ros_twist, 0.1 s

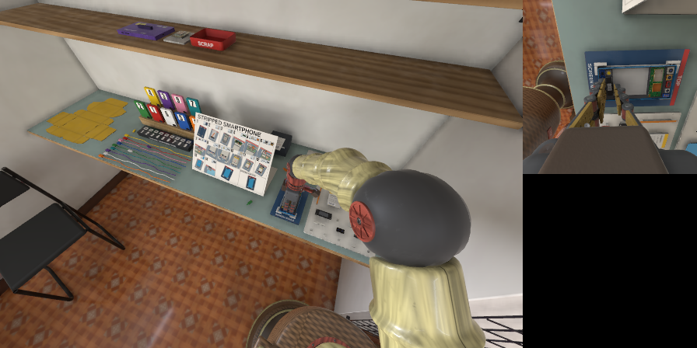R 455 336 849, 1 1 -100, 99 17 1, 17. Camera 40 234 1613, 52 31 -79, 52 -86 0

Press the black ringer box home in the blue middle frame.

twist: {linear: {x: 0.000, y: 0.000, z: 0.000}, angular: {x: 0.00, y: 0.00, z: 0.00}}
gripper: {position: 0.001}
